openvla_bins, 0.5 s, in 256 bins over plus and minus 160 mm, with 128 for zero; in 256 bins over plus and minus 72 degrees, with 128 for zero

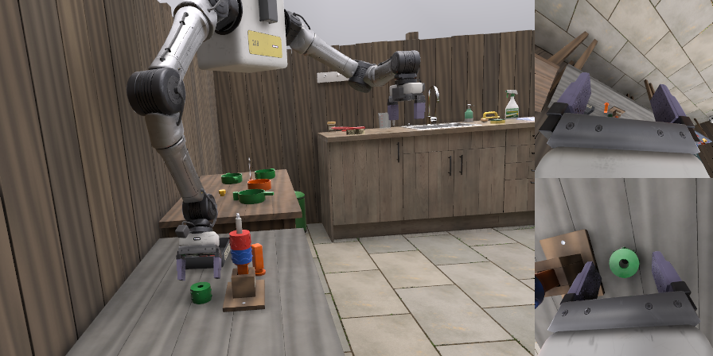R -172 245 989, 5 95 -32, -100 7 4, 80. L 462 -207 1302, 6 99 14, 50 9 -86, 94. Base. Camera 1188, -7 -98 -18

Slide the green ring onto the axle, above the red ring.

130 158 133 128 128 128 185 128 128 128 128 128 128 255 128 128 128
